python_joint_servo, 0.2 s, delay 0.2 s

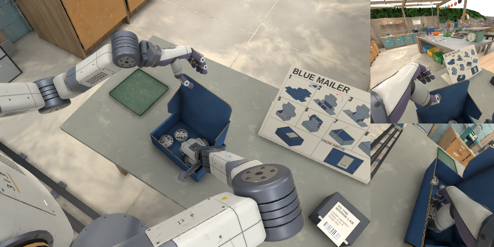R joints 84 22 -142 83 11 7 67, 500 -82 800, 3 -1 -100, 22 97 0, 46, tips 15 15 124, 21 75 125, 4 78 125, -13 71 122, -28 72 109. L joints 39 17 -35 106 27 -66 54, 613 -3 1106, 19 -57 -80, -97 1 -24, 44, tips 15 -18 124, 21 -76 125, 4 -76 125, -12 -77 121, -27 -79 109. Torso joints 805. Base. Camera 227 -311 1656, 38 35 -86, 67 -74 -1
right.servo_j([1.463, 0.390, -2.481, 1.449, 0.190, 0.120, 1.170])
right.gripper.move(0.046)
right.move_thumb(0.015, 0.015, 0.124)
right.move_index(0.021, 0.075, 0.125)
right.move_middle(0.004, 0.078, 0.125)
right.move_ring(-0.013, 0.071, 0.122)
right.move_little(-0.028, 0.072, 0.109)
left.servo_j([0.672, 0.301, -0.617, 1.857, 0.463, -1.158, 0.937])
left.gripper.move(0.044)
left.move_thumb(0.015, -0.018, 0.124)
left.move_index(0.021, -0.076, 0.125)
left.move_middle(0.004, -0.076, 0.125)
left.move_ring(-0.012, -0.077, 0.121)
left.move_little(-0.027, -0.079, 0.109)
torso.move(0.805)
base.move(0.000, 0.000, 0.000)

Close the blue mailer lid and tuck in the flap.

right.servo_j([1.434, 0.383, -2.474, 1.413, 0.187, 0.131, 1.163])
right.gripper.move(0.032)
right.move_thumb(0.016, 0.035, 0.120)
right.move_index(0.021, 0.065, 0.123)
right.move_middle(0.004, 0.070, 0.124)
right.move_ring(-0.012, 0.069, 0.122)
left.servo_j([0.675, 0.299, -0.617, 1.849, 0.465, -1.155, 0.936])
left.gripper.move(0.043)
left.move_little(-0.027, -0.078, 0.109)
torso.move(0.804)
